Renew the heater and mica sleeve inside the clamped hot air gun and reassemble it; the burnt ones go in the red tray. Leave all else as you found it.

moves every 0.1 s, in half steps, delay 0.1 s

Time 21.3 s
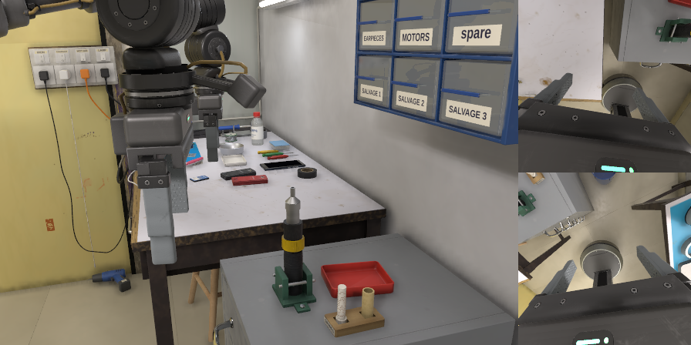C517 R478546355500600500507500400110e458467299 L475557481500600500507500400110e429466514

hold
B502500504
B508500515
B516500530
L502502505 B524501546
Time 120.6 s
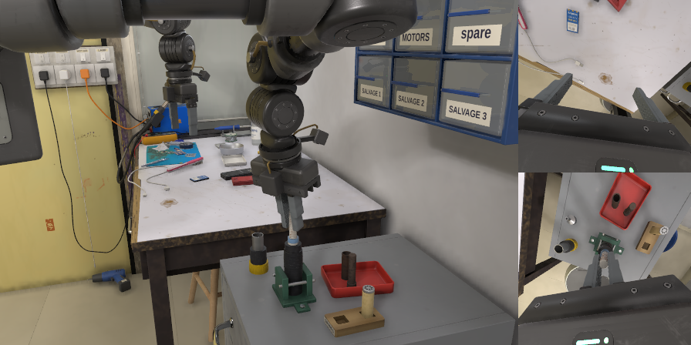C517 R514579431514598516575500434017e527487369 L448557545500600500555500417110e391467551

hold
hold
hold
hold
hold
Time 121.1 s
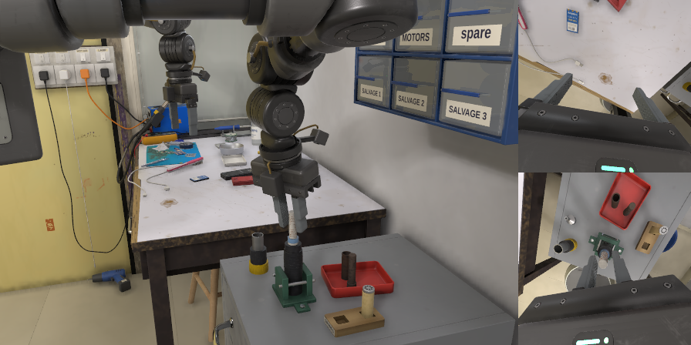C517 R514579431514598516575500434028e527487369 L448557545500600500555500417110e391467551

R500492500
R500484500
R500470500
R498456499
R501438498e499448491
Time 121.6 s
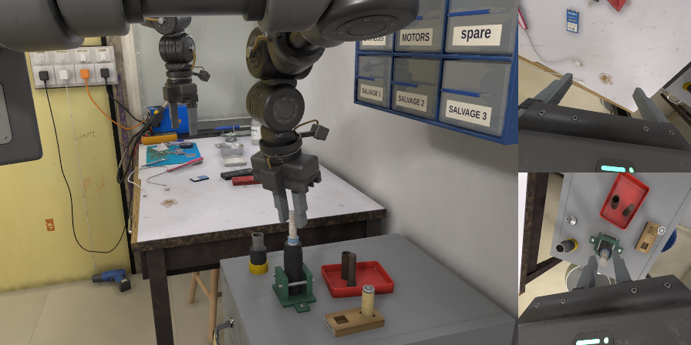C517 R514575431514598516575500434028e527483368 L448557545500600500555500417110e391467551

R503428497501502498500
R512426492
R518434486503502499500
R530458478503502497500
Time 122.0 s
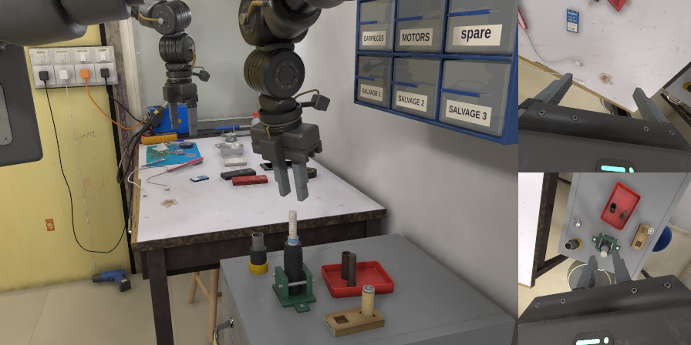C517 R516559429515597517574500433028e527472364 L448557545500600500555500417110e391467551

R540484470503504497505
R549516463503504497500
R555540459503504497500
R558562456504504495500e505544444
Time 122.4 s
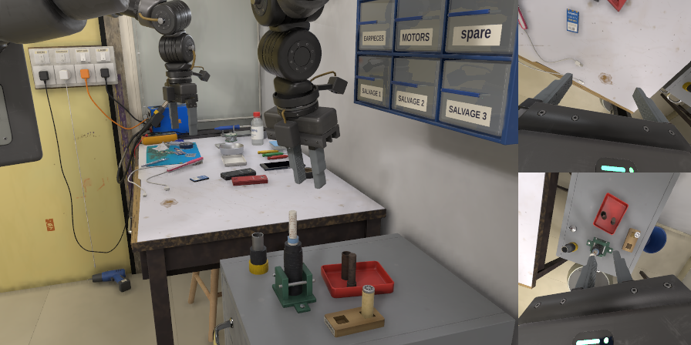C517 R524559423517597518572500431033e528475354 L448557545500600500555500417110e391467551

R555574457507504494500e502546445
R553584458505504493500e500556451
R548588461504504495500e499562454
R542588469504504495500e498560463
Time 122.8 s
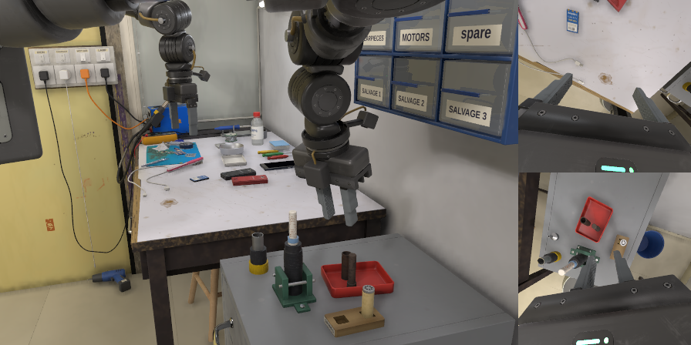C517 R536577414522595521570500429033e528486344 L448557545500600500555500417110e391467551

R536582473504504495500e496550473
R525570480504502495500
R518552486503502497500
R509532493
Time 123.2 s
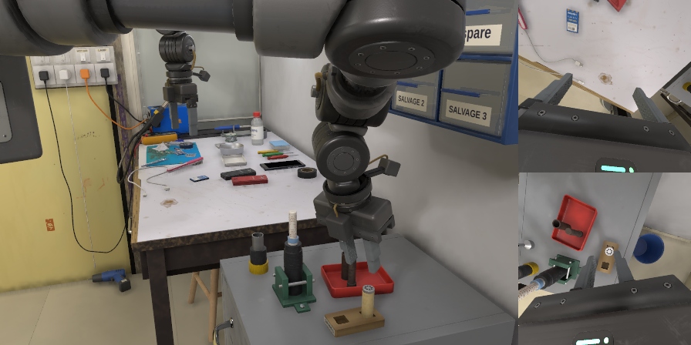C517 R542590410524594523569500428033e527495340 L448557545500600500555500417110e391467551

R503518497
hold
R500502500
hold
